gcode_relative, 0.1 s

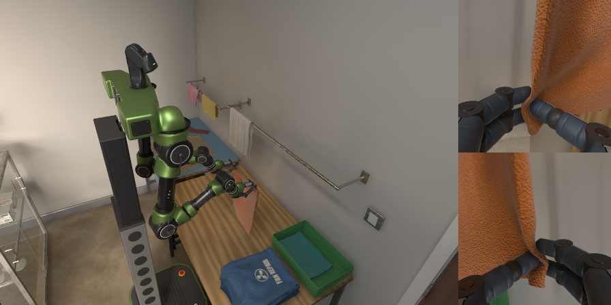R 513 -167 397, 94 11 -32, 32 0 95, 0, tips 0 -5 140, 12 9 145, -12 9 145. L 513 45 393, 94 -11 -31, -31 0 -95, 0, tips 0 4 139, 12 -10 144, -12 -9 144. Base. Camera -167 -1091 1349, 42 73 -54, 88 -48 3

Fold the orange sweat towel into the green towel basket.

T1 G91 G1 X7.0 Y-7.7 Z9.2 A-0.1 B-1.2 C0.1 S0.0
T2 G91 G1 X7.1 Y-8.2 Z9.3 A0.0 B-1.2 C0.0 S0.0
